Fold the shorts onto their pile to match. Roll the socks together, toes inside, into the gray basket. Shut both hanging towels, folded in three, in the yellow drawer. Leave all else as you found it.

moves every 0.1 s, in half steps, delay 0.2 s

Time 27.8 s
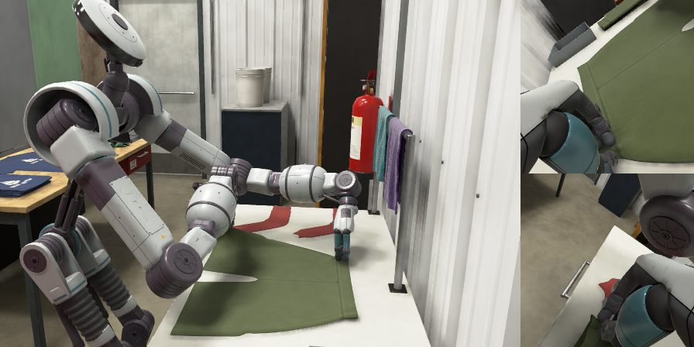C515 R467660656500600500512500599000t521554650i530569654m506569652e445639523 L569671617499600492513508599004t523450649i530427652m506422652e476623692

Lt501483493i499514495m500504499
Lt501482493i499515495m500504499
Lt502481492i499516495m500505499
Lt502481492i500517494m500505499
Lt502480492i500518494m500506499
Lt502479491
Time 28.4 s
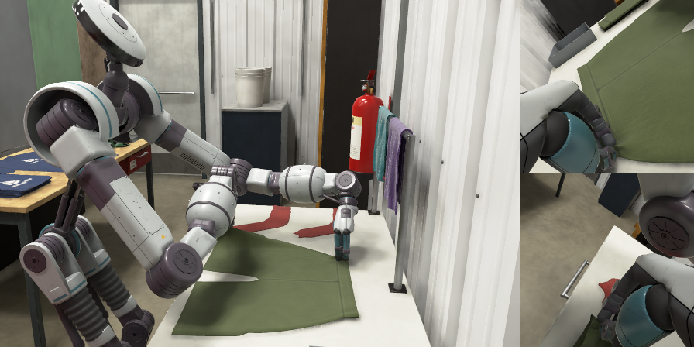C515 R467660656500600500512500599000t521554650i530569654m506569652e445639523 L569671617499600492513508599000t523447649i529428653m506428652e476623692

Lt502478490i499519493m500506498
Lt502477490
Li500520493
Lm501505498
Lm501506498
Lt502475489i499521492
Lm500506498
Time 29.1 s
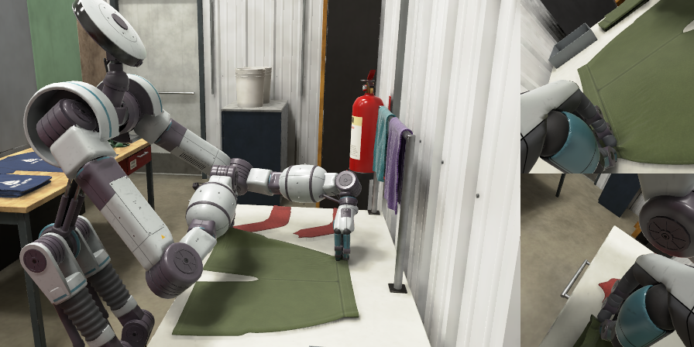C515 R467660655500600500512500599000t521554650i530569654m506569652e445639523 L569670617499600492513508599000t524448651i530429654m506431652e476623692

hold
L500504502t502474488i499521491
L500492502m500506497
R502500498502500500500 L500478500502500500500
R499500494506500499500 L500466496506500499500i500522491
R497488488508500499500 L499460492506500499500m501505498
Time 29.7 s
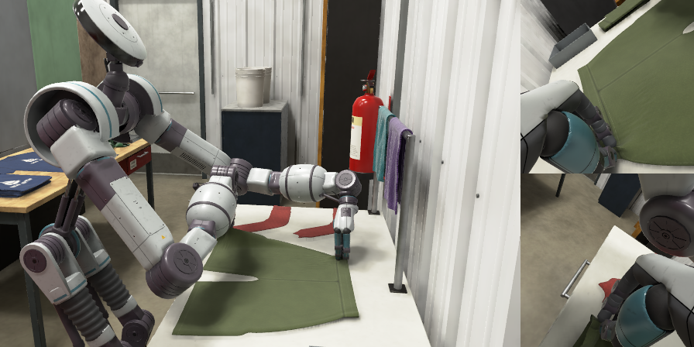C515 R467660655500600500512500599000t521554650i530569654m506569652e445640523 L569669617499600492513508599000t523447651i529429654m506433652e476623692

R496466482508500499500 L499462488506500499500
R499446476506500499500 L500464486506500499500m501505498
R499442474506500499500 L500466484
R498442468506500499500 L500466482504500502500
